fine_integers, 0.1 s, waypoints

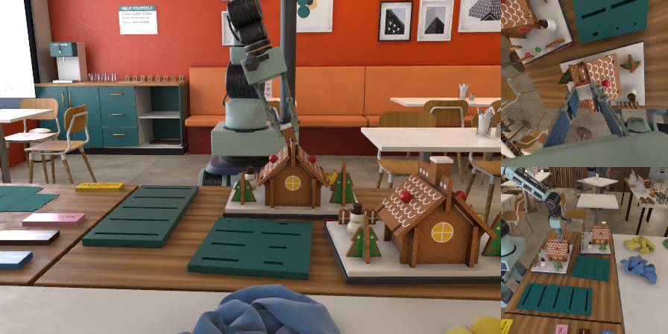R 377 119 220, -1 34 -94, -2 -94 -34, 27. Base. Camera 1453 90 382, -97 -5 -24, -5 100 -1
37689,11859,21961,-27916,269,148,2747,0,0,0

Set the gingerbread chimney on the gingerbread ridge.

37559,12427,21769,-28204,293,164,0,-20,5,1
